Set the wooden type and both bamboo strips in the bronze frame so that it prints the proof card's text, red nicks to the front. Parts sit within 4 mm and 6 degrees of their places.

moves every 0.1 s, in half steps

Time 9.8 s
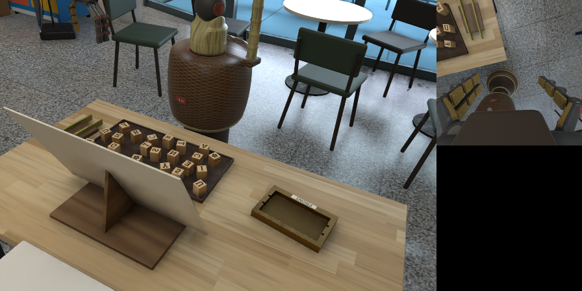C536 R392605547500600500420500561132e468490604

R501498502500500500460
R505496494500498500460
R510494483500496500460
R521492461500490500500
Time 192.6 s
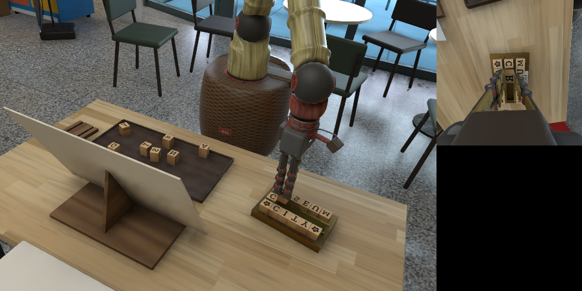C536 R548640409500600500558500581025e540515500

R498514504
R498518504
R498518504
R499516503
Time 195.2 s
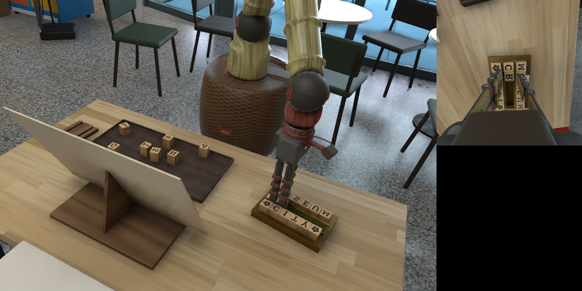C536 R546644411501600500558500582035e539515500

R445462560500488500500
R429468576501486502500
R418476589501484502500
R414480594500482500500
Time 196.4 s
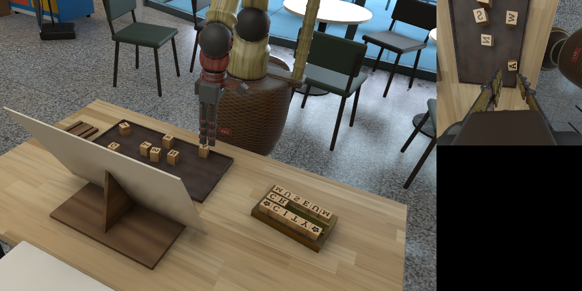C536 R499640462501600500528500596037e521497534

R477518526
R489514515
R495508506
hold
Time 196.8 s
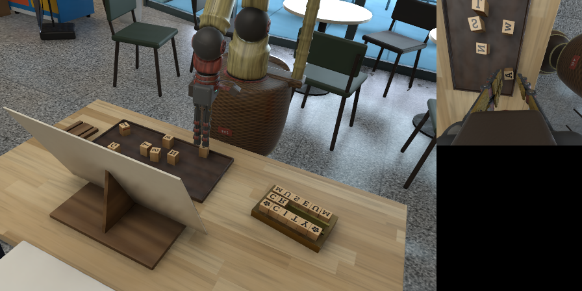C536 R495644465501600500527500596037e519498534

hold
hold
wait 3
R501498502
R501502502
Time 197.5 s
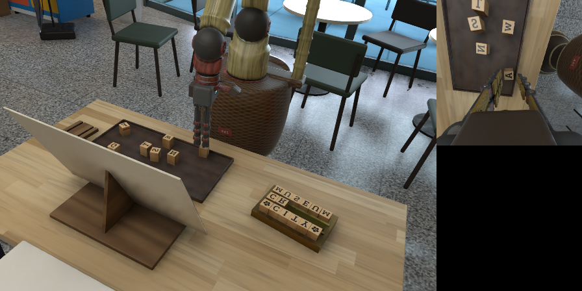C536 R495644465500600500527500596037e519498533

R503506501
R502508499
R502510499
R501514502
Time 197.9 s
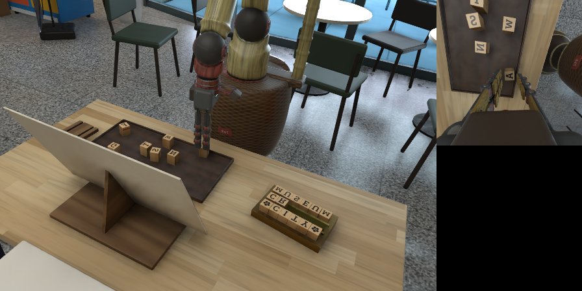C536 R496647464500600500527500596037e519499532

R499514503
R499514503500500500463
R499510503
R499506503
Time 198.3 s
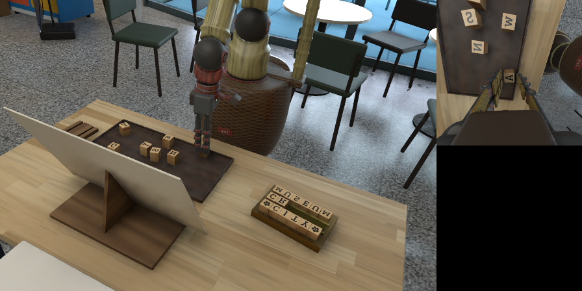C536 R496650464500600500526500596037e518501529

hold
hold
hold
hold
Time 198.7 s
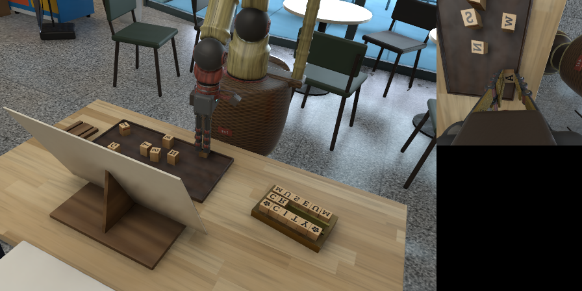C536 R496650465500600500527500596025e518501529

hold
hold
R499482503
R499466503
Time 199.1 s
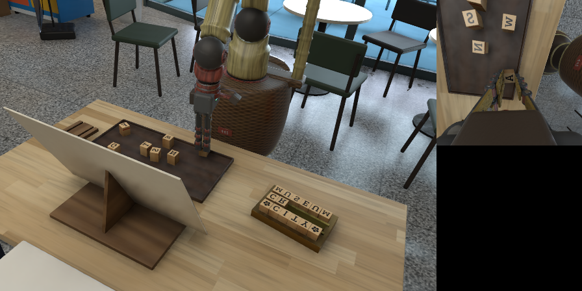C536 R496648464500600500527500596025e519500530

R499448503
R502440503
R514444488500502500500
R532458468500506500500
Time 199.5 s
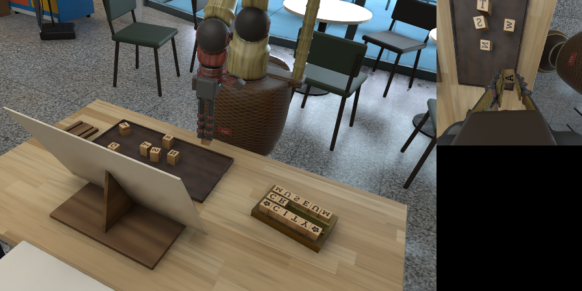C536 R497638464500600500527500596025e521496536

R555470442500510500500
R573474423502512499500
R587478411502514499500
R593484406499516498500
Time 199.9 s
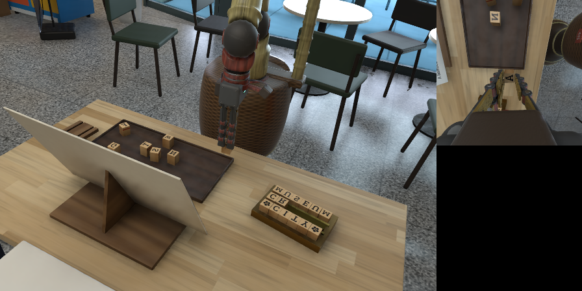C536 R515632445499600501537499593025e526497528

R593490406497518499500
R593496406496518498500
R593500406498516497500
R592506407498516497500
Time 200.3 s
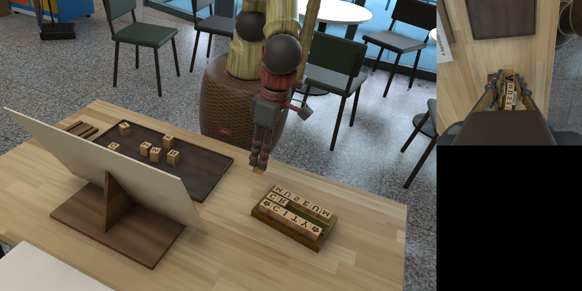C536 R535632424499600501549499587025e534504514

R583512413497516499500
R574516424497514499500
R559516442496510498500
R542516456496508498500
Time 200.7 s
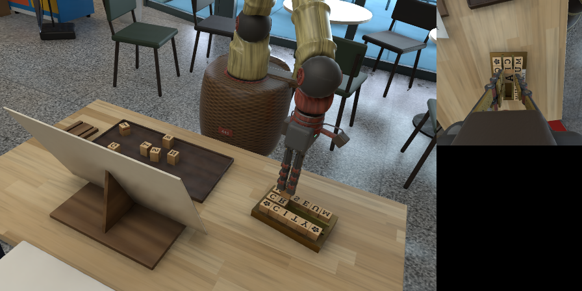C536 R551636408499600501556500583025e541513501

R526516475
R511514488499502498500
R503506498499502498500
hold
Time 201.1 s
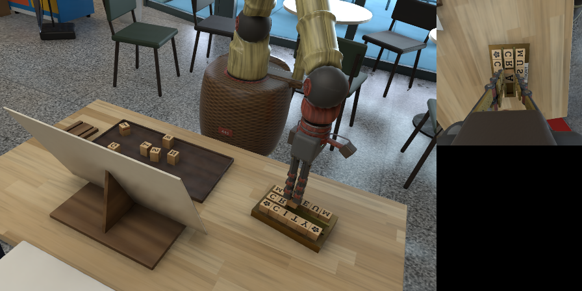C536 R553639405500600500558500581025e543517497

hold
hold
R498498501
hold
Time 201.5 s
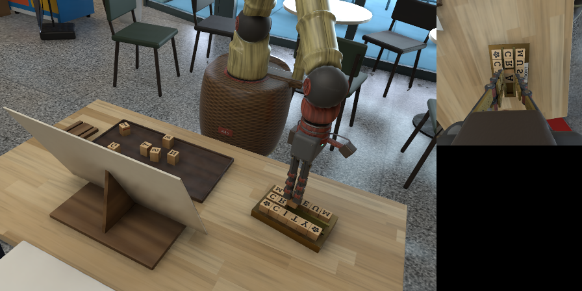C536 R553640405500600500558500581025e543517497

hold
hold
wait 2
R499500503
R499506503
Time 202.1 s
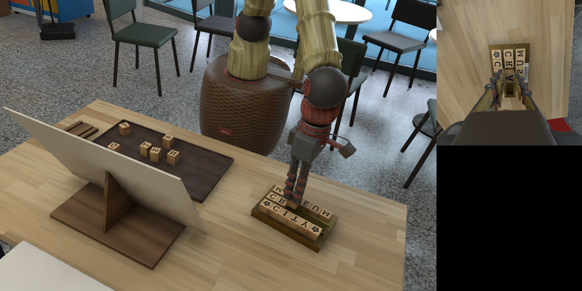C536 R553640405500600500558500581025e543517497

R498514504
R498518504
R498518504
R498516504499500498500
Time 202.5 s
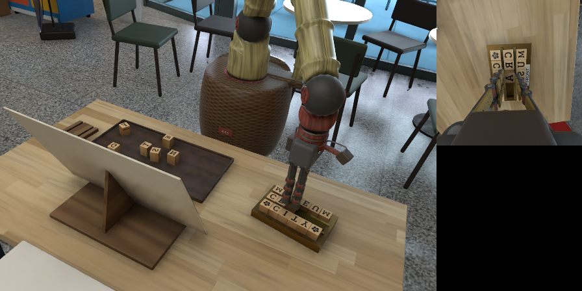C536 R553644406500600500558500581025e543519496

R498514504
R498512504
R497508502
R498504501
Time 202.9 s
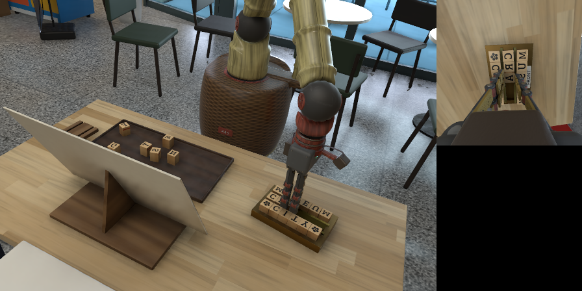C536 R553648406501600500558500581025e543520495

R499500503
hold
hold
hold
R498496501500500500510
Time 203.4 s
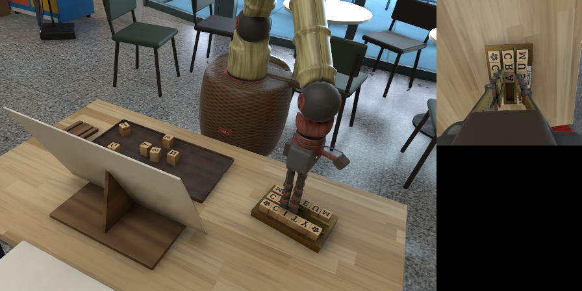C536 R553648406501600500558500581025e543520495

R498496501500500500509
hold
hold
hold
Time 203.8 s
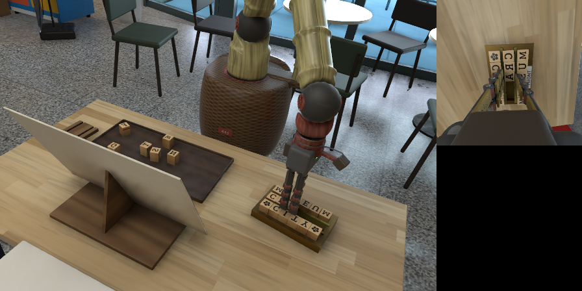C536 R553648406501600500558500581033e543520494

hold
hold
hold
R498484504500500500503
R493472507
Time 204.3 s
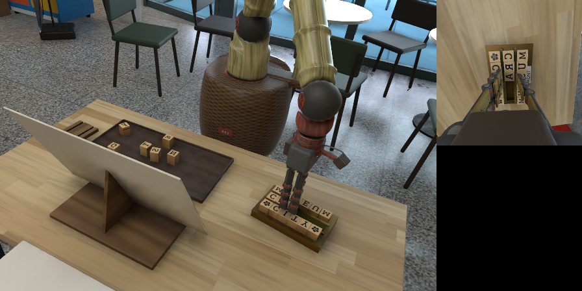C536 R553646406501600500558500581034e543520495

R475466520500492500500
R450468537500484500500
R421470555500476500500
R401474568500470500500
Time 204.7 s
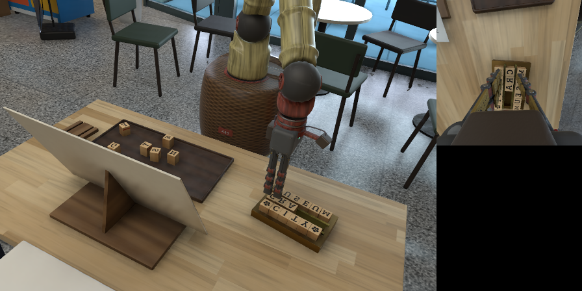C536 R540640414501600500546500589037e537513502

R390480576500468500500
R385482577501466502500
R384484578501464502500
R387486579503464501500
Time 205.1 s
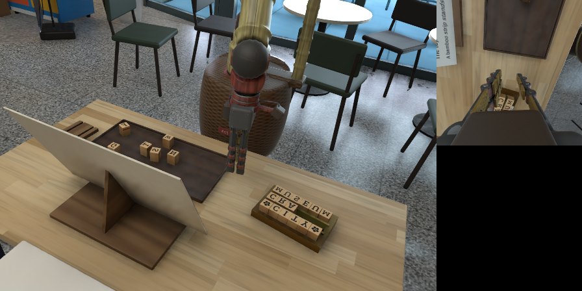C536 R515637431501600499522501598037e527505514

R385490580501464502500
R384494578501464502500
R384494578501464502500
R384494578501464502500
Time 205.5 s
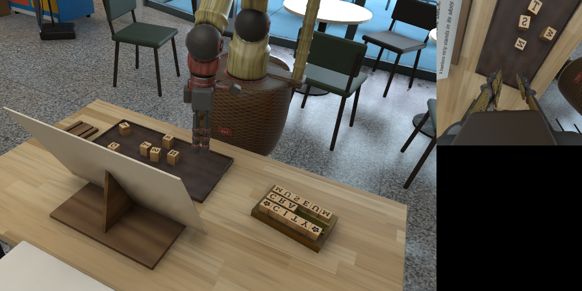C536 R490636447501600499495501600037e518500524

R385498580502464503500
R385500580502466503500
R384502578501466502500
R384504578501464502500
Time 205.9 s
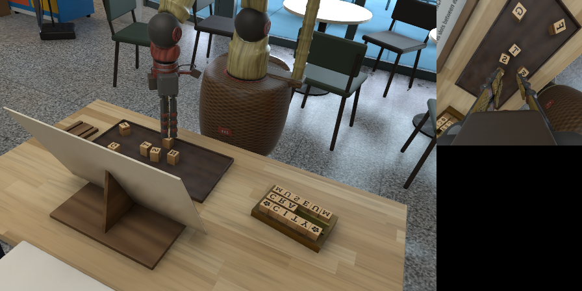C536 R465636464501600499469501595037e509499532

R384506578502464503500
R385508577502466503500
R395512570501468502500
R408514561499472503500
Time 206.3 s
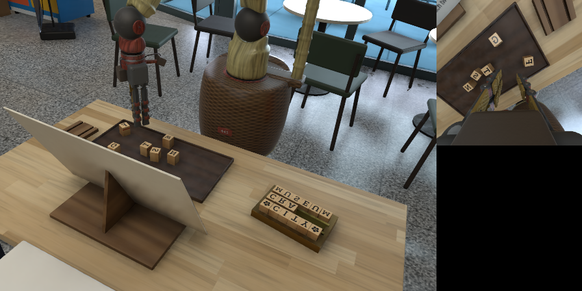C536 R442639480502600500447501585037e499500536

R427514549501478504500
R443514537502482503500
R465514524502488503500
R482512513501494502500
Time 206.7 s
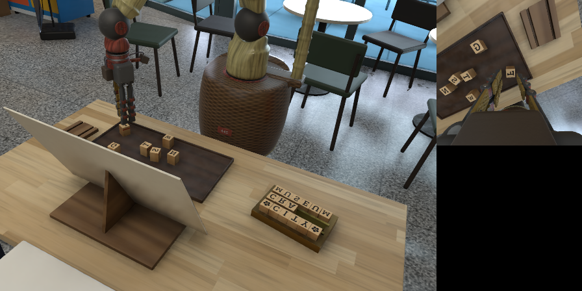C536 R431643487501600500437500578037e492503538

R493506505
hold
hold
Re504508499
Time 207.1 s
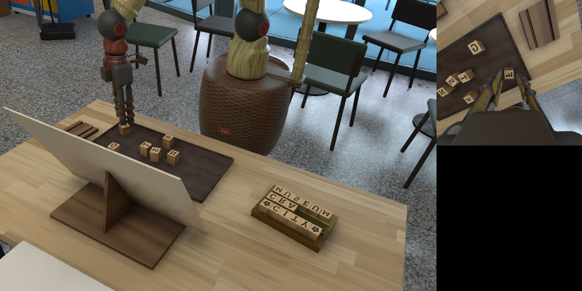C536 R430644487500600500437500578037e491504537

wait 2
R503496501
hold
R503496501
R504496499
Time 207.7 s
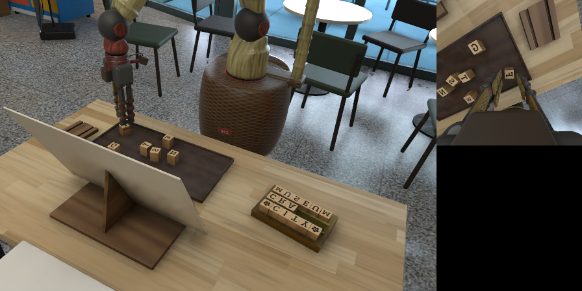C536 R431644487500600500437500578037e491504538

hold
hold
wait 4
R502506503
R502516503
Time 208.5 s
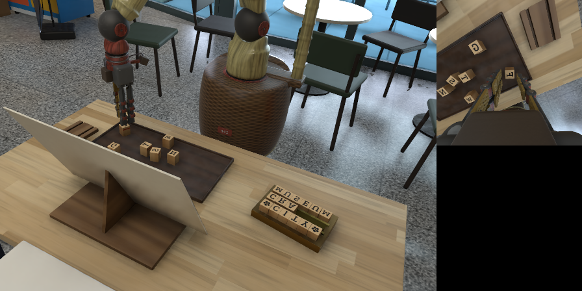C536 R431644487500600500437500578037e491504537

R502524503
R500524500498500501463
R501518502
R502508503
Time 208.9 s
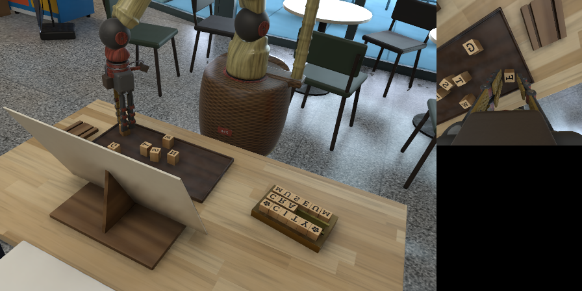C536 R431649487500600500437500578037e489507536

hold
R503498501
hold
hold
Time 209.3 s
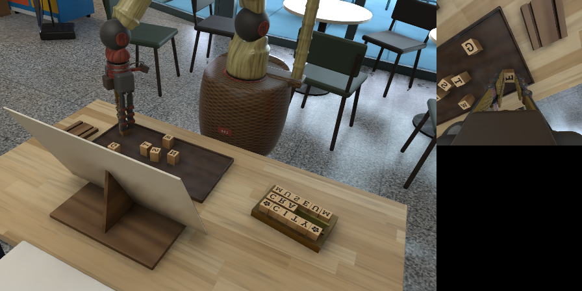C536 R431650487500600500437500578026e489507536

hold
hold
R501484502
R501468502
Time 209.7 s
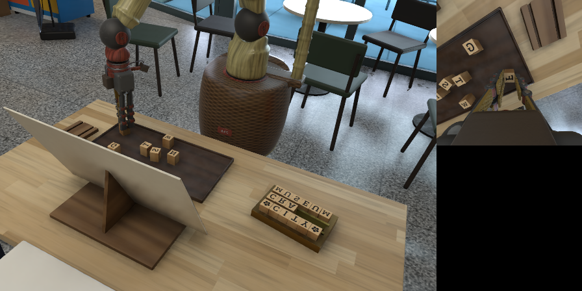C536 R431649487500600500437500578025e489506536

R501448502
R507438500500498500500
R522444490500492500500
R543464475502484499500
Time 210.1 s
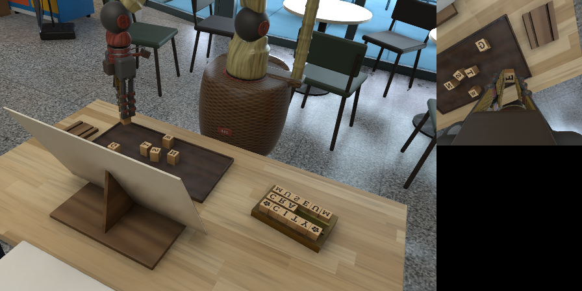C536 R434637485500600499434500575025e494501540

R569476455502472499500
R590478440500464500500
R604480433500458500500
R612484430499454498500
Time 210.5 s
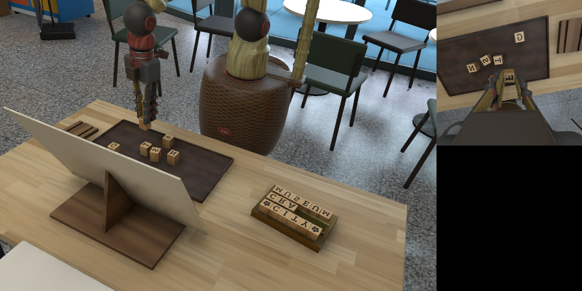C536 R453634472499600501416499554025e504499537

R612486427499454498500
R612488427499454498500
R612490427498454497500
R612492427498454497500
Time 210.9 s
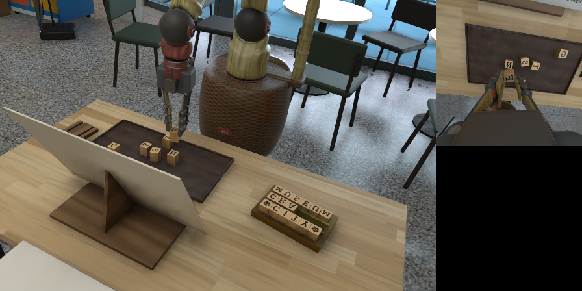C536 R478632456499600501402499522025e513498532

R612494427498454497500
R612496427499452498500
R612498427499452498500
R611498425498454497500
